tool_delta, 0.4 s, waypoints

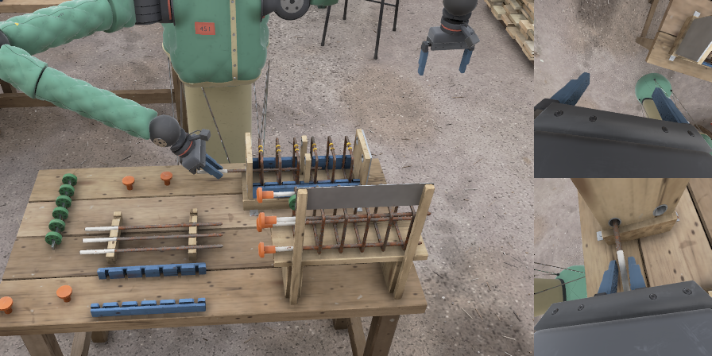R -126 1098 1221, 67 74 5, 7 0 -100, 19. L 504 824 1356, 0 100 0, -99 0 -13, 110. Base. Camera 1154, 1 68 74, 100 -2 0

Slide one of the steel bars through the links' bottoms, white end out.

R467500471500500500500 L500499501 B500500500
